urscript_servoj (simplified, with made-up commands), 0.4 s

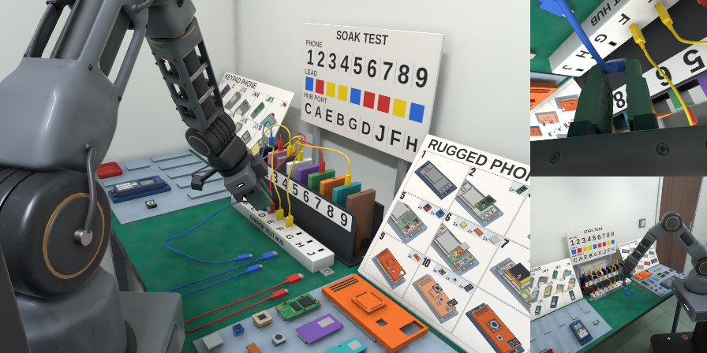R joints 15 36 113 -72 25 -41, 512 -198 922, 25 -48 -84, 97 8 24, 15. Torso joints 548. Base. Camera -269 -231 1307, 92 3 -39, 3 -100 0
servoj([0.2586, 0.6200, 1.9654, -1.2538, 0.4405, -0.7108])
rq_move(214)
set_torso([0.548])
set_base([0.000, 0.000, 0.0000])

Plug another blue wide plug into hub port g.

servoj([0.3626, 0.5961, 1.8877, -0.6094, 0.3964, -1.1738])
rq_move(255)
